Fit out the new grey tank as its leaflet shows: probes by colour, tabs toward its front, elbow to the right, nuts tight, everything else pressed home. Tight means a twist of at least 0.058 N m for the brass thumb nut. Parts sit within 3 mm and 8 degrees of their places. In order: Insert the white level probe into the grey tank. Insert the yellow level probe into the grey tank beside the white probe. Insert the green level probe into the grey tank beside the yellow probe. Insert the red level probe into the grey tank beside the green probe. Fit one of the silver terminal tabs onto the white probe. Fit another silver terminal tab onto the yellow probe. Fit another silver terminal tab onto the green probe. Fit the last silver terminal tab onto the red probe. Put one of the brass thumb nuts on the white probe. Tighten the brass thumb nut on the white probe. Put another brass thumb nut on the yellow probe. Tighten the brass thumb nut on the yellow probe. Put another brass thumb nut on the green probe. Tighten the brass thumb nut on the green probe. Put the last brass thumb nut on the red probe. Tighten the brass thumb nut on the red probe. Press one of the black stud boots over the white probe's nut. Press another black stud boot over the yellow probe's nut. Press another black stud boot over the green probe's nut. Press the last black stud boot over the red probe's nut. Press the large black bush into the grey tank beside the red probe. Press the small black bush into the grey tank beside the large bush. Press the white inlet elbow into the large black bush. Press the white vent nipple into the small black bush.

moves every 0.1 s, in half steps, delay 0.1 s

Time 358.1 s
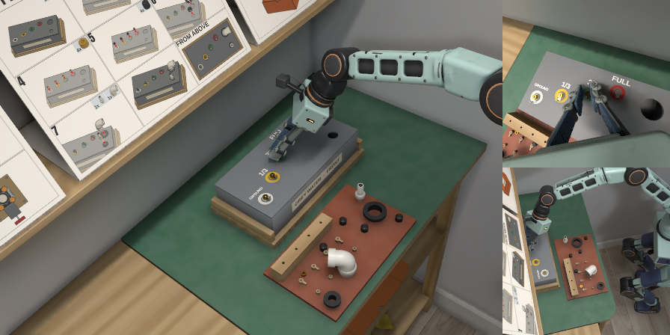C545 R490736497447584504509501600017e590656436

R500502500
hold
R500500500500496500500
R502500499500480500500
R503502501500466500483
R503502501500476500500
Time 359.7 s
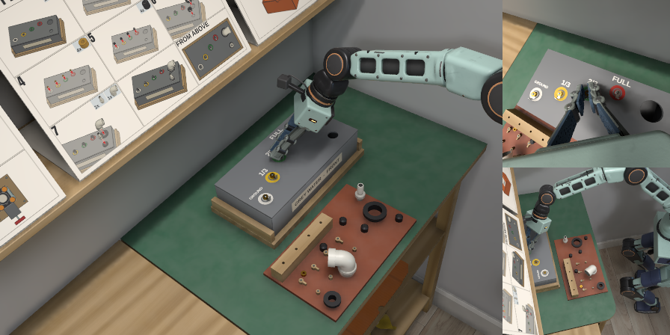C545 R491736497446584504508500600011e591657437

R500502500499506498510
R500500500500502500506
hold
R500498500
R500500500500502500500
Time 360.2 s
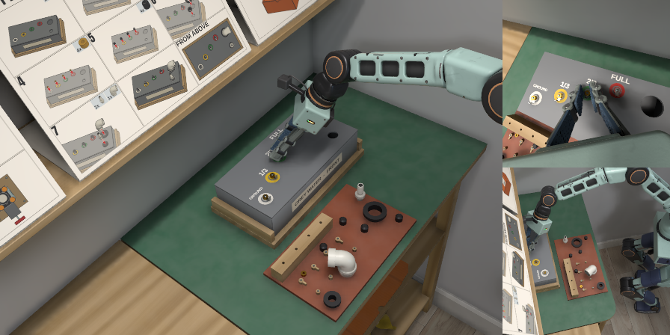C545 R491736498447584506513501599017e590655435

R498500501500520500500
R498498501500540500500
R497498499500548500500
R500500500500546500500
R500500500499528498500
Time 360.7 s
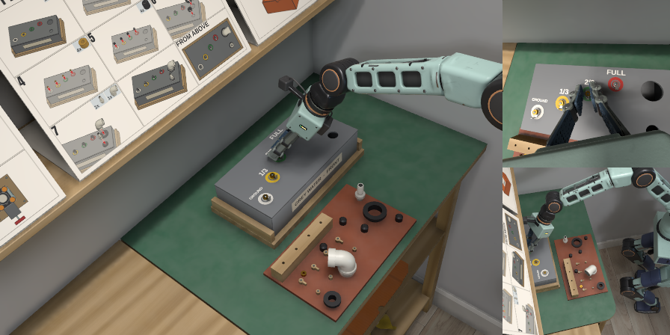C545 R490737497450584520540501592017e588651428

hold
hold
hold
hold
R500488494
R502474484499502498500
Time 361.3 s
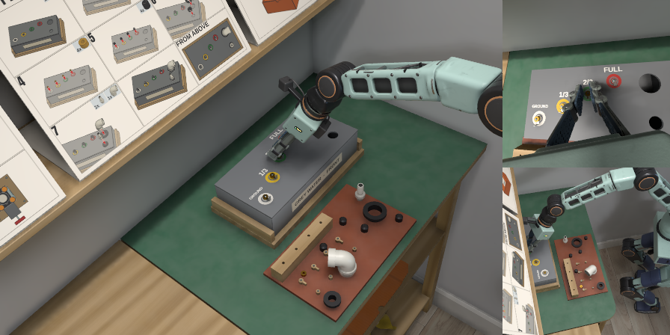C545 R490736497453585524547501588017e585650424

R506462456497506493500
R508462432493510488500
R512476408491512484500
R515492394490514482500
R513500386488514481500
